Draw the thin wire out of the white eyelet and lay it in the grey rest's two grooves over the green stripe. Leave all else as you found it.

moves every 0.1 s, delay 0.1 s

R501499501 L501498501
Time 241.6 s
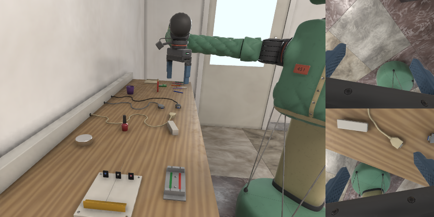C520 R515543459500600500447500585110e525505583 L581544297500600500447500585110e707506294

R500499499
R498500495500498500493
R495501489500496500500
R492502482500494500486
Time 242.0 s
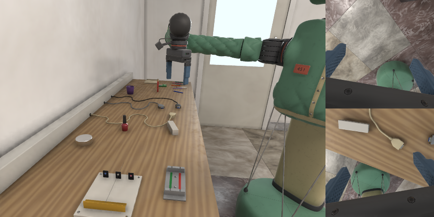C520 R513543456500600500445500583103e524506581 L581544297500600500447500585110e707505294

R489504473500492500500
R486506465500489500490
R483507459499487501500e489502456
R482508457499486501491
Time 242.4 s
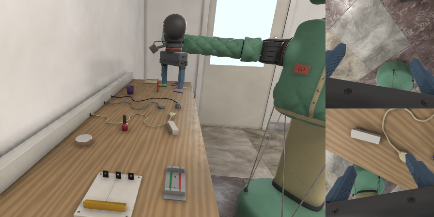C520 R507546442500600500433500574085e519506567 L581544297500600500447500585110e707506294

R481507455500486501500
R481508455500486500490
R480508453499485500500
R480508454499485501491e497503448
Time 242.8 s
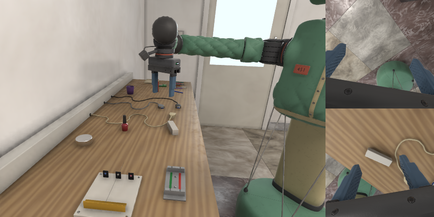C520 R497550423501600500418500558066e515508547 L581544296500600500447500585110e707506294

R480508454499486501500 L500498502
R480508454499486501493
R480509454499486501500 Le493496500
R480512455500486501496
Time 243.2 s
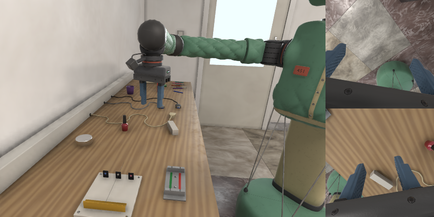C520 R488555403501600500408500540050e515509527 L581544296500600500447500585110e707506294

R480514456500487501500
R481518457499487501500
R482518459499488501500
R483518462499489501500
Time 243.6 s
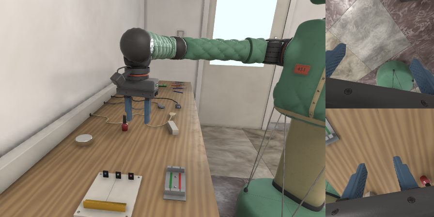C520 R479562384501600500402500521046e517512505 L581544297500600500447500585110e707505294

R486516469499491501500e514510452
R489513476499493501500e513507457
R492509482499495501500
R495505490499497501500
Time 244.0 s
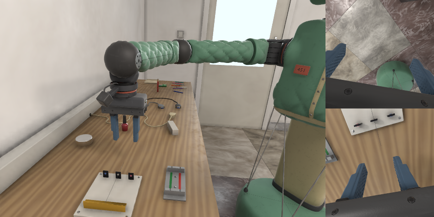C520 R474568373500600500401500511046e520513493 L581544297500600500447500585110e707505294

R497502496
hold
R500499501500500500500
hold
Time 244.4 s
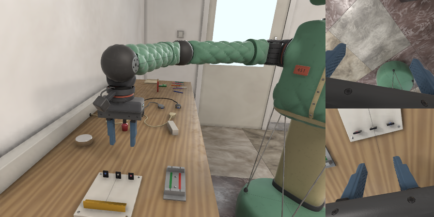C520 R472570371500600500400500509046e521514489 L581544297500600500447500585110e707506294

R501498501500500500497
R501500501
R500503501500500500488
R500508501
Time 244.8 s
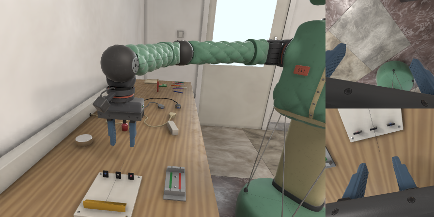C520 R473570371500600500400500509034e521514489 L581544297500600500447500585110e707506294

R501514500500500500490
R501520500
R501525499499500500495
R500525500
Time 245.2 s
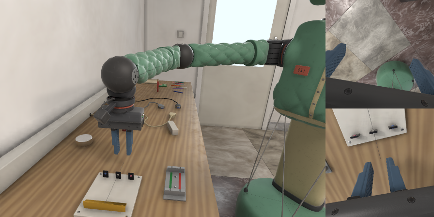C520 R473578370500600500400500509019e522518488 L581544297500600500447500585110e707506294

R500522501e506513485
R500515501
R501509501
R501504501
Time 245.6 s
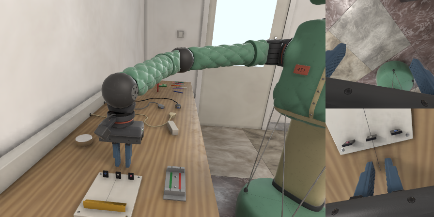C520 R472587370500600500400500509019e522523488 L581544297500600500447500585110e707505294

hold
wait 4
R501497503
hold
hold
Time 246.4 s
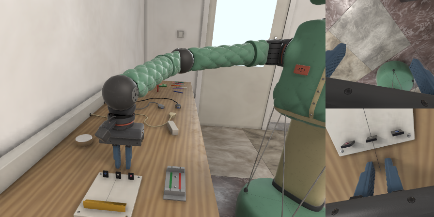C520 R473587370500600500400500509019e522523488 L581544297500600500447500585110e707505294

hold
R500498501500500500481
hold
R501498502
hold
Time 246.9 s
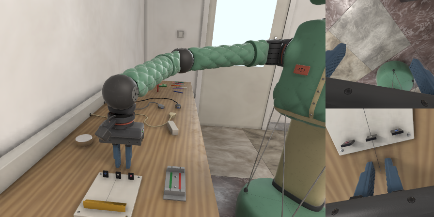C520 R472587370500600500400500509017e522523488 L581544297500600500447500585110e707505294

hold
hold
R500499502
R501498506
R501498511
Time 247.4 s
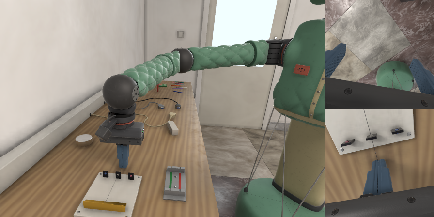C520 R473587370500600500400500509000e522523488 L581544297500600500447500585110e707505294

R501498516
R502498520
R502498522
R502498522
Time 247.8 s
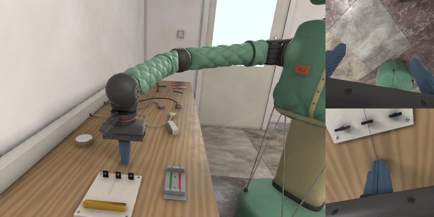C520 R473587376500600500400500509000e520523495 L581544297500600500447500585110e707505294

R501498522
R501499522
R502499522
R501499523e497500511
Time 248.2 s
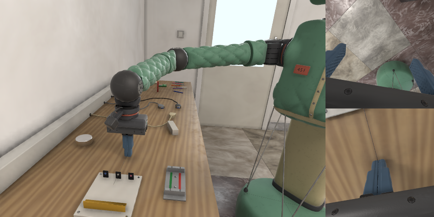C520 R474587385500600499400500509000e517524505 L581544297500600500447500585110e707505294

R501499522e498502512
R501498522e498503512 L501498501
R502498521
R501494519
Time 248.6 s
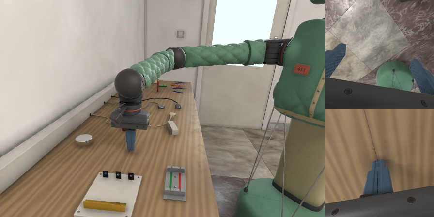C520 R475587395500600500400500509000e516523517 L581544297500600500447500585110e707505294

R501487514
R501483509
R501486505
R501491504
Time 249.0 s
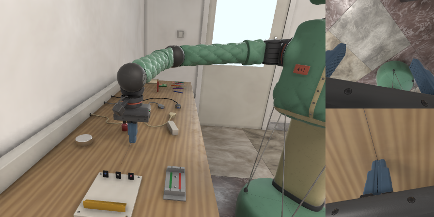C520 R475582400500600499400500509000e515521521 L581544297500600500447500585110e708505294

hold
hold
hold
hold
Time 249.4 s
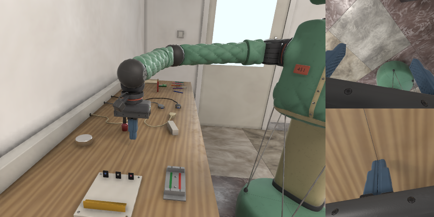C520 R475581400500600500400500509000e515521522 L581544297500600500447500585110e707505294

R503498499
R507498496
R514498492
R520498487
R528498481e504503477
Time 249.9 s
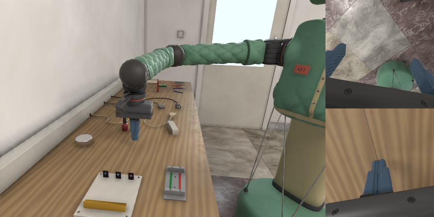C520 R479581397500600500400500509000e515521519 L581544296500600500447500585110e708505294

R534498476e505502473
R538498474e505502468
R540499472e507505468
R539498473500499500500e507504467 Le491503500
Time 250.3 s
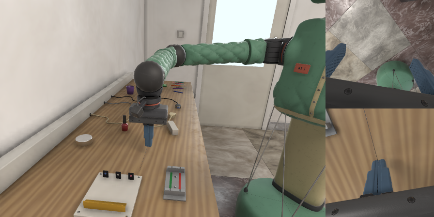C520 R493581386500600500400500509000e516521510 L581544297500600500447500585110e707505294

R535498476
R527506483
R519507487
R510510494 L500498502
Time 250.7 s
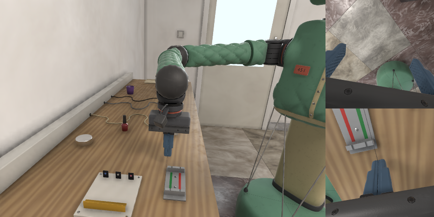C520 R506582376500600500400500509000e518522502 L581544296500600500447500585110e707505294

R504508499
R500503501
hold
hold
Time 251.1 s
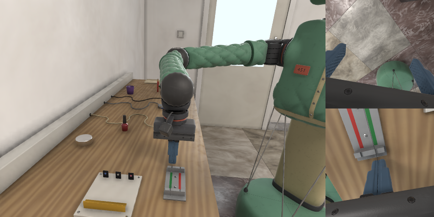C520 R508585374500600500400500509000e518523501 L581544297500600500447500585110e707505294

hold
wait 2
R500499502
hold
R500499502
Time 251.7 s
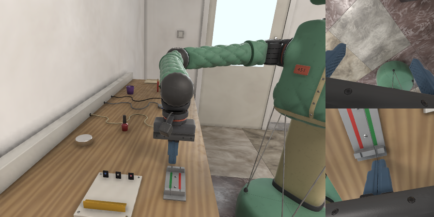C520 R508585374500600500400500509000e518523501 L581544297500600500447500585110e707505294

hold
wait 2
R500501501
R500503501
R500504501500501500500
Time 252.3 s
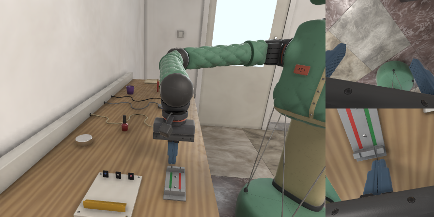C520 R507586374500600500400500509000e518524501 L581544297500600500447500585110e707505294

R500503501
R501502501
hold
hold
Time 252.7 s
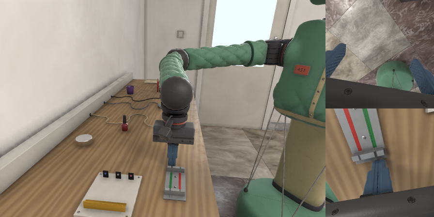C520 R507588374500600500400500509000e518525501 L581544297500600500447500585110e707505294

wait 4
R501498501
hold
hold
hold
R500499501500500500520
hold
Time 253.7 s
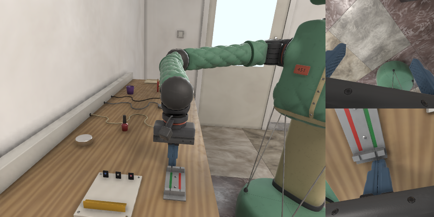C520 R508588374500600500400500509000e518525501 L581544297500600500447500585110e707505294

hold
hold
R501496502500500500506
R501492503
